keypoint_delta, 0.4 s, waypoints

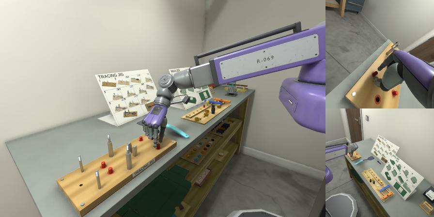R -20 309 519, 1 100 -3, -50 -2 -87, 6, tips 15 30 122, 15 67 123, 6 34 83, -8 30 74, -18 32 66. Base. Camera 358, 0 32 95, 100 1 0

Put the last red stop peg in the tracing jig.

R501442540506500503494500499t500500500i500499500m500502503r500501503l500500504 B500500500
